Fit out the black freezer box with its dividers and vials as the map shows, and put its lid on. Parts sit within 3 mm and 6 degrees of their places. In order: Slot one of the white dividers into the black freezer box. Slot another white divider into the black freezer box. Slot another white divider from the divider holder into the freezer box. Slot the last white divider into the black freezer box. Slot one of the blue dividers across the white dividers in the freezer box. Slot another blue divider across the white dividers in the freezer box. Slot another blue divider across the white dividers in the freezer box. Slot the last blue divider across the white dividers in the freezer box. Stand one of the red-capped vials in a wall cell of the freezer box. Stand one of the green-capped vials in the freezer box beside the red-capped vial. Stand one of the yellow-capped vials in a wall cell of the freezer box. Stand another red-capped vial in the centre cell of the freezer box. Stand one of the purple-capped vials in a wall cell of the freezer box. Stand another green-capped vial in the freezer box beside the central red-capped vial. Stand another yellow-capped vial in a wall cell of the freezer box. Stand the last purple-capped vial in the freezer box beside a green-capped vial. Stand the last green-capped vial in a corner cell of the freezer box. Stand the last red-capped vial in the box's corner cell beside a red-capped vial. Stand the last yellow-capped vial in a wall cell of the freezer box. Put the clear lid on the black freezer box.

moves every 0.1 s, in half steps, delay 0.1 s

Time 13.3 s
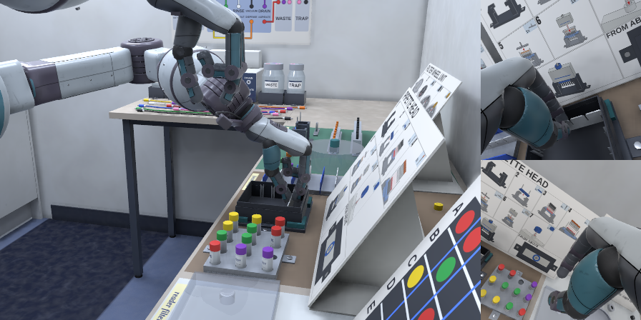C518 R490529426499600500597500474012t522535653i523581655m508554593e421498328 L529588476513599499401513502000t521451653i525433654m508445579e436531578

hold
Lt500501500i500499500
hold
hold
hold
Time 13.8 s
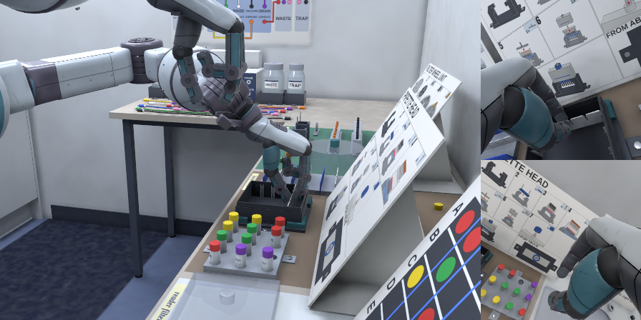C518 R490529426499600500597500474012t522535653i523581655m508554593e421498328 L529588476513599499401513502000t521453653i525432654m508445579e436531578

L500484500
L500466506t501501500i500499500e495498504
L501450526t500502500i499498500
L504452554t500502500
